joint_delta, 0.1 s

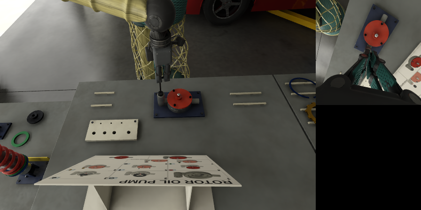R joints 124 55 53 114 -75 -76 -25, 671 -292 180, 0 0 -100, 97 -25 -1, 4. Torso joints 666. Base. Camera 1091 -475 632, -55 20 -81, 42 91 -6

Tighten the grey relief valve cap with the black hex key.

R510495483496505512753496 B500500500
